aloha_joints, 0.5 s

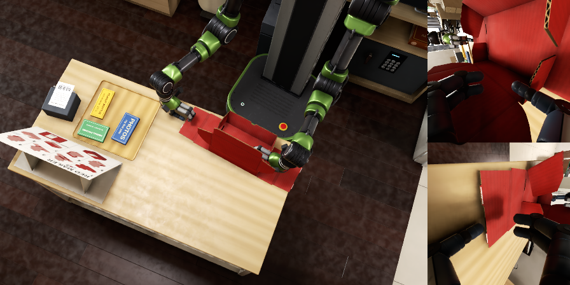R joints 14 17 77 11 -91 -106, 571 -214 798, 4 77 -64, -10 64 76, 45, tips 0 -32 130, 12 30 130, -12 30 130. L joints 5 16 88 14 -96 -91, 594 125 865, 12 -80 -59, 10 60 -79, 42, tips 0 29 129, 12 -30 130, -12 -30 130. Torso joints 613. Base. Camera 1128 228 2548, -28 -16 -95, -52 85 1
[0.085, 0.285, 1.531, 0.242, -1.674, -1.597, 0.33, 0.000, 0.029, 0.129, 0.012, -0.030, 0.130, -0.012, -0.030, 0.130, 0.243, 0.296, 1.349, 0.196, -1.592, -1.849, 0.36, 0.000, -0.032, 0.130, 0.012, 0.030, 0.130, -0.012, 0.030, 0.130, 0.613, 0.000, 0.000, 0.000]

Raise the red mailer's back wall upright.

[0.102, 0.288, 1.489, 0.270, -1.650, -1.621, 0.46, 0.000, 0.049, 0.133, 0.012, -0.031, 0.130, -0.012, -0.031, 0.130, 0.242, 0.299, 1.345, 0.195, -1.592, -1.847, 0.36, 0.000, -0.032, 0.129, 0.012, 0.031, 0.131, -0.012, 0.031, 0.131, 0.612, 0.000, 0.000, 0.000]
